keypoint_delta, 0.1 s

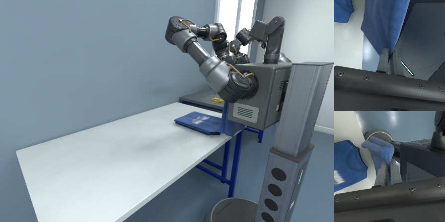R 497 158 1109, 31 90 -29, 65 -43 -63, 7. L 360 149 967, 30 91 -29, 65 -42 -63, 7. Base. Camera 531, 0 33 95, 100 1 0

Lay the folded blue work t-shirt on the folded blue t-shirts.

R503518499504499496498502502 L502519499498500502504497496 B500500500
